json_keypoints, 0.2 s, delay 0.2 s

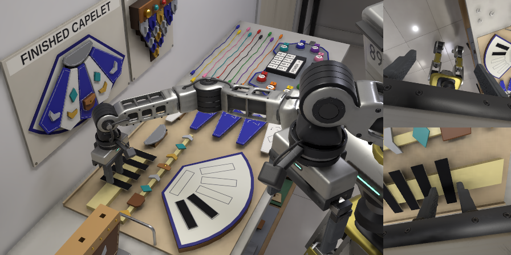R 487 -527 880, -1 0 -100, 83 55 -1, 36. L 393 95 1300, 0 0 -100, 0 -100 0, 110. Base. Camera 729 391 1800, -37 -68 -63, -88 48 0
{"right": {"points": [487.9, -526.6, 1000.1, 463.9, -542.2, 880.3, 510.6, -511.4, 880.0]}, "left": {"points": [392.5, 95.1, 1419.6, 392.6, 30.1, 1299.6, 392.6, 160.1, 1299.6]}, "base": [0.0, 0.0, 0.000]}

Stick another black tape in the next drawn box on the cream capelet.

{"right": {"points": [487.5, -526.5, 986.9, 463.5, -542.3, 867.1, 510.3, -511.5, 866.8]}, "left": {"points": [392.5, 95.1, 1419.5, 392.6, 30.0, 1299.6, 392.5, 160.0, 1299.5]}}
